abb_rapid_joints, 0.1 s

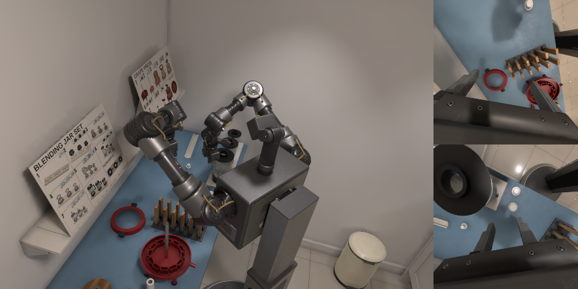R joints 119 7 -114 114 -67 22 121, 437 -95 211, -4 -13 -99, -95 31 -1, 47. L joints 135 20 -117 108 -68 37 -98, 479 162 342, -1 0 -100, -100 5 0, 110. Torso joints 784. Base. Camera -523 870 1364, 56 -57 -60, -65 -75 10
T_ROB_R: MoveAbsJ [118.7,7.2,-114.3,113.6,-67.1,22.0,121.0], vmax, fine, tool0;
T_ROB_R: g_MoveTo 46.7;
T_ROB_L: MoveAbsJ [134.5,20.0,-117.1,108.0,-67.5,36.7,-97.7], vmax, fine, tool0;
T_ROB_L: g_MoveTo 110.0;
Set_torso [784.2];
Set_base [0.0,0.0,0.0];

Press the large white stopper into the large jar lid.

T_ROB_R: MoveAbsJ [111.5,1.4,-116.6,113.3,-66.3,14.8,120.7], vmax, fine, tool0;
T_ROB_L: MoveAbsJ [134.5,19.9,-117.0,107.9,-67.5,36.7,-97.6], vmax, fine, tool0;
